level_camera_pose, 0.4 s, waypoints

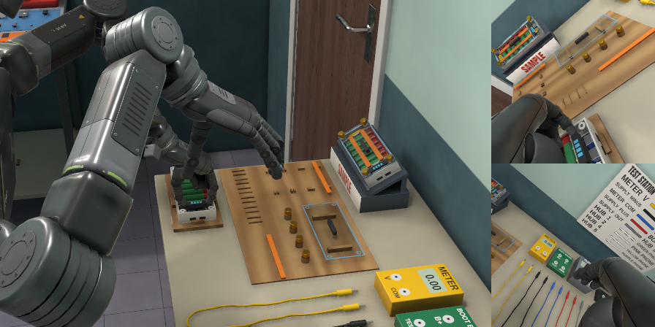R -19 498 811, 0 100 0, 98 0 19, 96, tips 15 -12 123, 21 106 124, 4 106 125, -13 107 122, -28 104 102. L -100 810 1185, 0 100 -2, -98 0 -19, 23, tips 15 -20 125, 15 -73 126, 6 -43 72, -10 -41 64, -21 -39 58. Base. Camera 856, 0 52 85, 100 0 0
R495625453500600500598500519096t500500500i500500500m500500500r500500500l500500500 L475703546500600498402500481023t500500500i500500500m500500500r500500500l500500500 B500500500

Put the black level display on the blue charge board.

L475705546500600498402500481021t500499500i500502500l501500499
